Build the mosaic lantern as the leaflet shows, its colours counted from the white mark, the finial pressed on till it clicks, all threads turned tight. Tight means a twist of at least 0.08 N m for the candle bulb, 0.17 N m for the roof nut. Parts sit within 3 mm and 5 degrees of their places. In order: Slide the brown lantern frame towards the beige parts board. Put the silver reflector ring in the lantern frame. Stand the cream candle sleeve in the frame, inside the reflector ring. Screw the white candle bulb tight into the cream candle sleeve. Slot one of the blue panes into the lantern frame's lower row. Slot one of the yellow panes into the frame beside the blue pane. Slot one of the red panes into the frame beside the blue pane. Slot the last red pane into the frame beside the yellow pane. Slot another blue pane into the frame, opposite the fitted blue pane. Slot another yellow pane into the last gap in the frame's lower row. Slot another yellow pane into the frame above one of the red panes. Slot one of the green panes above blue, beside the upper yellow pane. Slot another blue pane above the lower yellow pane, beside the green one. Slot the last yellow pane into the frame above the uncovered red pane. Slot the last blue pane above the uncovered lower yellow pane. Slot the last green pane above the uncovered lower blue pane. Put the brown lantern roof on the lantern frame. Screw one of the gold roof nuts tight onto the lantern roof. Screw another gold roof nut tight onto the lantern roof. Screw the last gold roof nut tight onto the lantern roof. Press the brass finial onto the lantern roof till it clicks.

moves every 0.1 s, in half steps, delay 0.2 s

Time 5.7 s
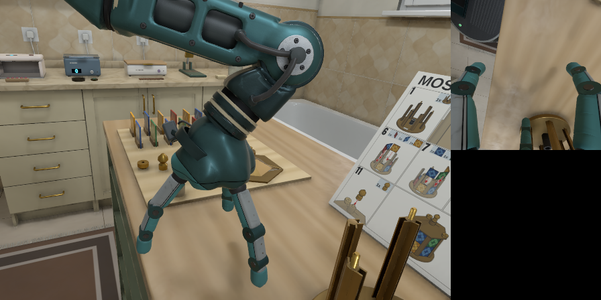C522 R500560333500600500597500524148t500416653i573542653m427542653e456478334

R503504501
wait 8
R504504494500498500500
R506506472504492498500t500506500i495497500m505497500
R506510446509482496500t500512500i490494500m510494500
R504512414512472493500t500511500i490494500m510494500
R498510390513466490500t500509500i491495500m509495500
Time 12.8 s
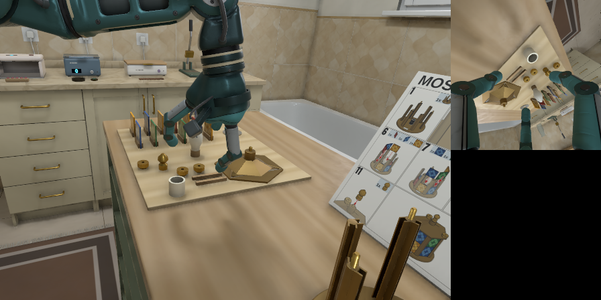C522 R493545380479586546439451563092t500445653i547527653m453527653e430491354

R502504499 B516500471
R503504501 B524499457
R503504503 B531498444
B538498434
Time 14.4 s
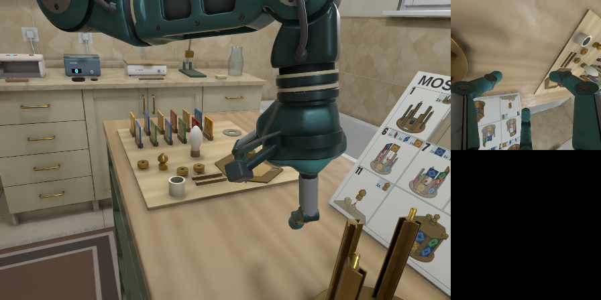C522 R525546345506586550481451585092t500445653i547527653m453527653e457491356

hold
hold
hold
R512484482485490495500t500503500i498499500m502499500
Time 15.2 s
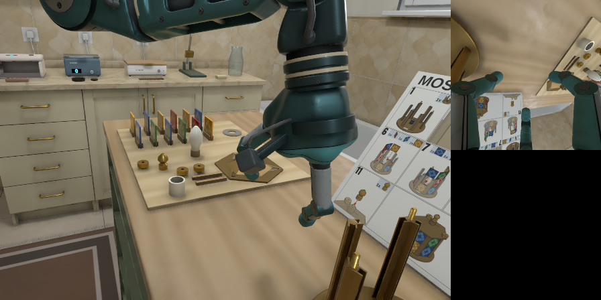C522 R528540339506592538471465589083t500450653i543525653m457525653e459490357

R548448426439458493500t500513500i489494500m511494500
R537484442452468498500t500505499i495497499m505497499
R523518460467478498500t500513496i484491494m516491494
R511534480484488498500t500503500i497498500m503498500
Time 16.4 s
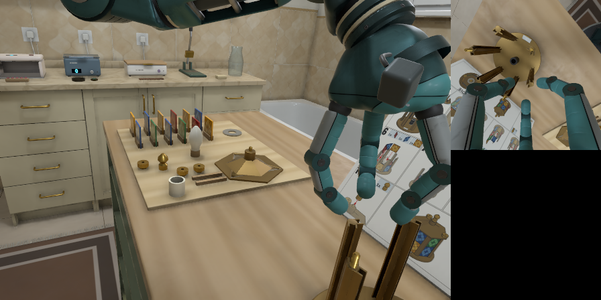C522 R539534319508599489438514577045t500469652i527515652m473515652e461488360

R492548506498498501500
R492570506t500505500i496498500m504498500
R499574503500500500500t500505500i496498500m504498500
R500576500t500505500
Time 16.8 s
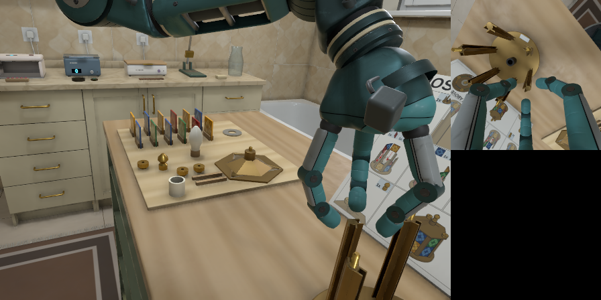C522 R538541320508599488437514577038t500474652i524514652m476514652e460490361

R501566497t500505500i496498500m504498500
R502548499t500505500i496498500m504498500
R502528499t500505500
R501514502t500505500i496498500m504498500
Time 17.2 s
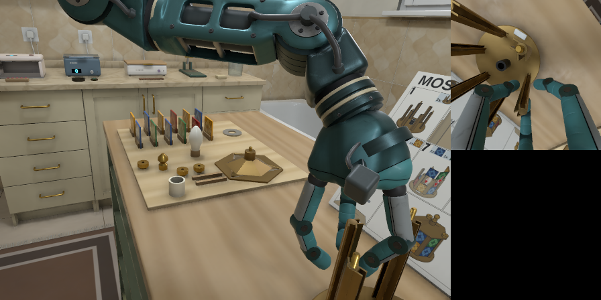C522 R538555320507599489438513577028t500480653i520512652m480512652e461488360

Rt500505500i496498500m504498500
Rt500505500i496498500m504498500
Rt500505500i496498500m504498500
Rt500501500i496498500m504498500
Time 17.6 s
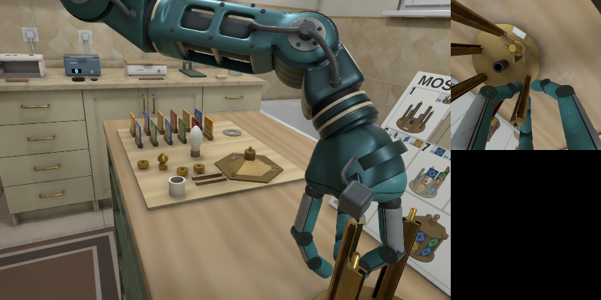C522 R538556320508599489438514577017t500486653i516509652m484509652e461488360

R499504503i496498500m504498500
R493504520500508500500i501500500m504498500
R488502539500518500500m504498500
R484504556500522500500i502501500m504498500
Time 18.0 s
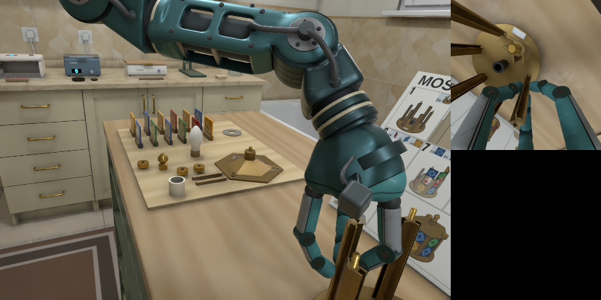C522 R537556321508599488439514578013t500484654i513507652m488507652e461489361

R483506570500520500500t500508497m504498500
R481508579503516501500m504497500
R477508587503514503500t500519494m504497500
R476508588503512503500t500525492i494496497m506497496
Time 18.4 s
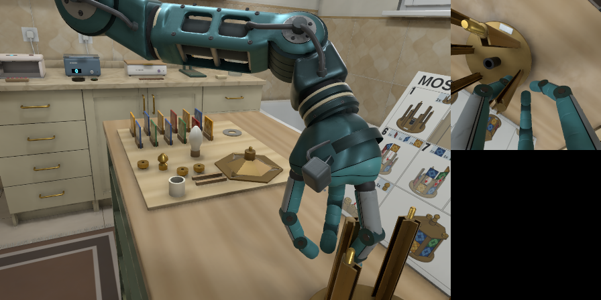C522 R534555329507599486452515586024t500465658i514508652m493504653e458493367

R475508586503510501500t500537485i481489489m517490487
R475508582503508501500t500548478i472484479m525486477
R474506580501508502500t500547476i473485478m524486477
R475506582503506503500t500541478i475485479m521488480
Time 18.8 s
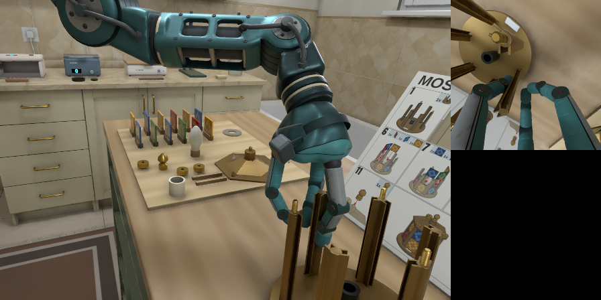C522 R531556342506599486459515590010t500472656i509505650m500500648e454497374

R474504580503506501500t500534481m516491485
R473502582503504501500t500534481i483490486m502499501
R472504579501504502500i486492489m496502507
R474504580503504503500
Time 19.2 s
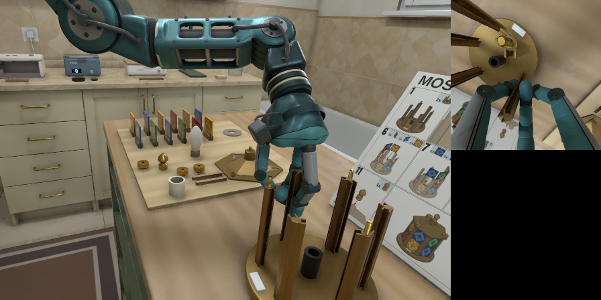C522 R527556354505599485463515592016t500477655i498499642m520488629e451500380

R474504580m496502505
R474504580503502503500
R474504578503502501500
R475504577503502501500i488493489
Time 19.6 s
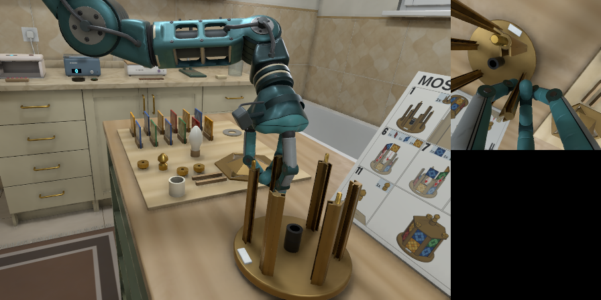C522 R522556366504599486466515593016t500477655i498499643m520488631e448501385

R475504577
R479504565
R484504550
R490504534
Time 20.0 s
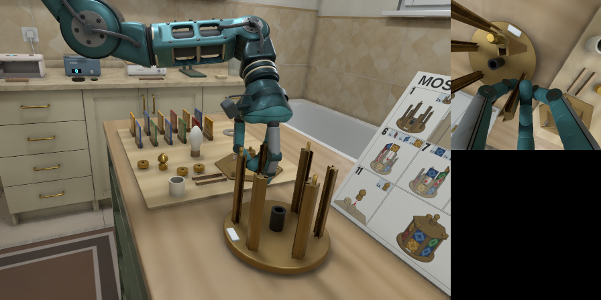C522 R519556377504599486467515593016t500477655i498499643m520488631e446502389

hold
R499504509
R500504504
hold
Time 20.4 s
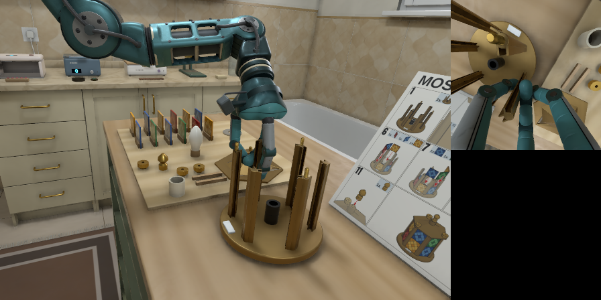C522 R518556379504599486467514593015t500478655i498499643m520488631e445503390

hold
R500502506t500533482i489493490m495503505
R500502506501498502500t500522488i500500498m483510513
R500500506501496502500t500499495i523513508m459524521
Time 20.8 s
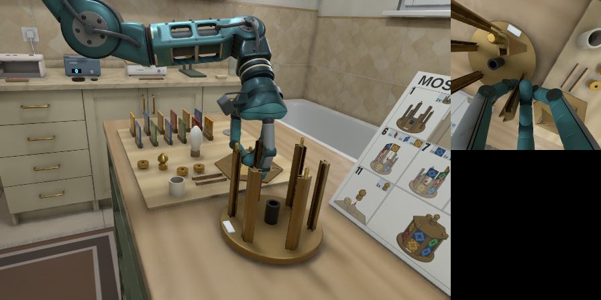C522 R518556379504599486467514593015t500478655i498499643m520488631e446503390

Rt500481498i540523510m446531522
R502498506502496499500t500478498i536521507
R502492504t500476499i524514502m463521507
R500472500500498500500t500491499i511506500m483510501
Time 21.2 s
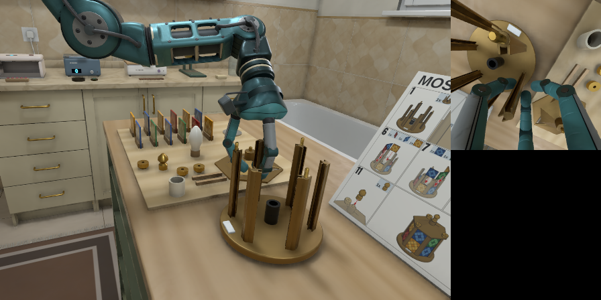C522 R518555380504599487465514593048t500463653i529517653m477513652e445503390

R501446497t500499499
R501422497t500502500
R500410500
R499408509501496502500
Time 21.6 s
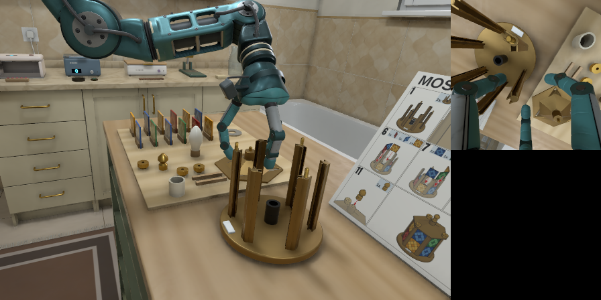C522 R518545380504599487464514592075t500454652i540523653m460523653e446502390

R498420522499488503500
R495454556500470506500
R492488592501454508500
R491518614503442507500
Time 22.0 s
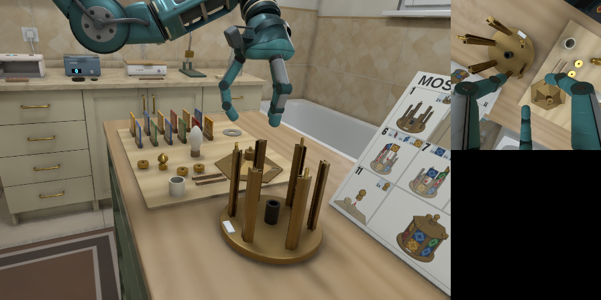C522 R518529385504599487455513588075t500454652i540523653m460523653e448500392

R489534621503438507500
R489542621504438509500
R489544621505438507500
R489544621507436506500
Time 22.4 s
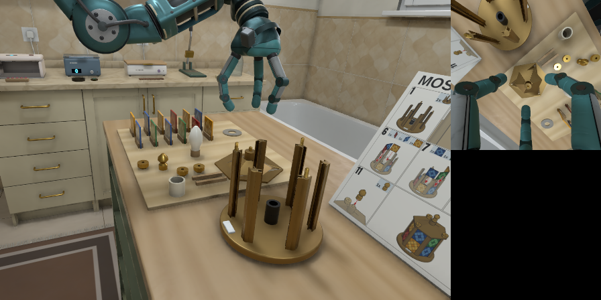C522 R516534409502599490422508562075t500454652i540523653m460523653e444501400

R489546621507436506500
R492546622506436504500
R492546622506438504500
R491544620506438504500
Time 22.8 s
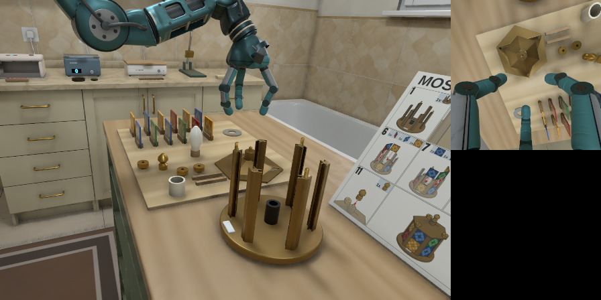C522 R513543434501600494402503521075t500454652i540523653m460523653e442501406

R490544619506440504500
R492542612507442501500
R491538605507446501500
R495532587507456501500
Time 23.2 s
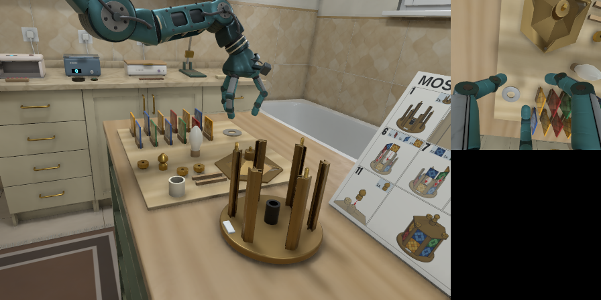C522 R511551459500600496403499478075t500454652i540523653m460523653e443496414

R495526567506466500500
R500518541504478500500
R499510524503488501500
R502504510502496499500
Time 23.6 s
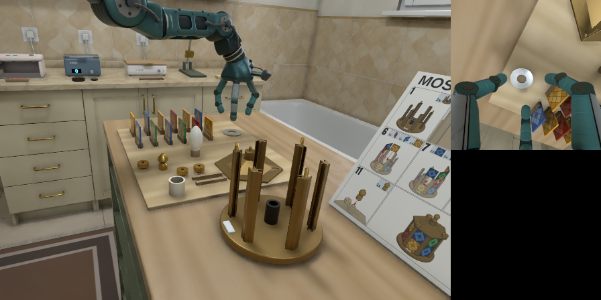C522 R510557473500600499412499453075t500454652i540523653m460523653e446490421

R501504502502498499500
hold
hold
hold
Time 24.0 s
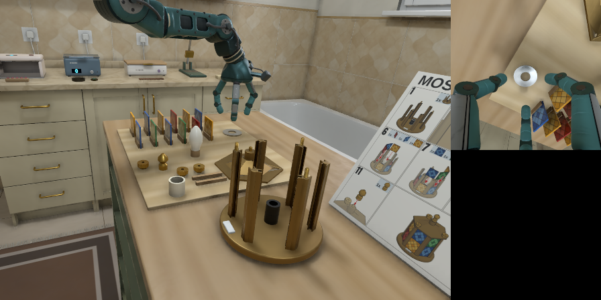C522 R510557474500600500413500451075t500454652i540523653m460523653e447489421

R501514502e500510500
R501528502e500524500
R500536500e498534501
R503528501e499530498
hold
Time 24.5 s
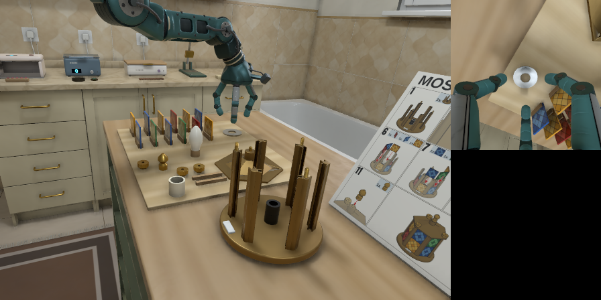C522 R510560474500600500413500451075t500454652i540523653m460523653e447493421

hold
R500502500
hold
hold
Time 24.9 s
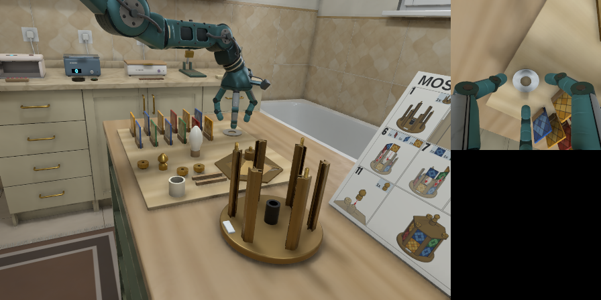C522 R510562474500600500413500451075t500454652i540523653m460523653e447495421

R501510502
R501514502
hold
R500506500
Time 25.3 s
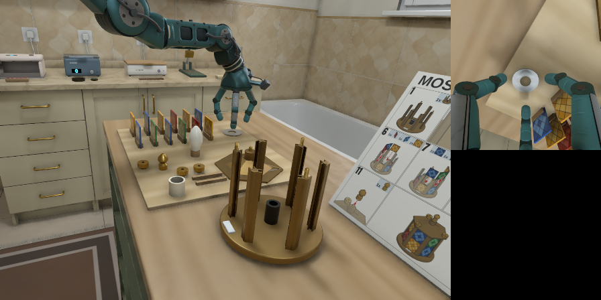C522 R510563474500600500413500451075t500454652i540523653m460523653e447495422

hold
hold
hold
R501512502
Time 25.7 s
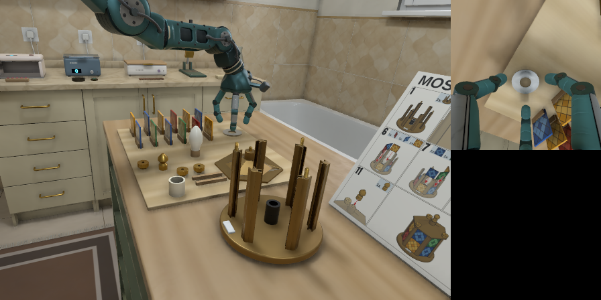C522 R510564474500600500413500451075t500454652i540523653m460523653e447495422

R502522504
R502528504
R501528502
R501524502
R503516501
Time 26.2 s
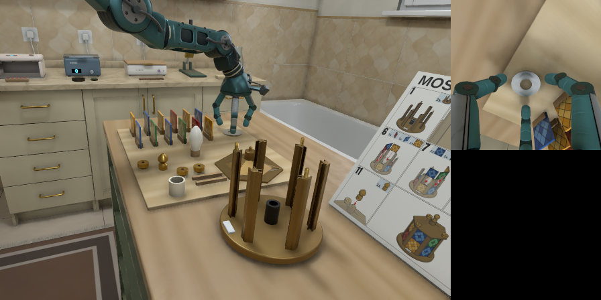C522 R510568474500600500413500451075t500454652i540523653m460523653e448493423

hold
R500506500
hold
hold
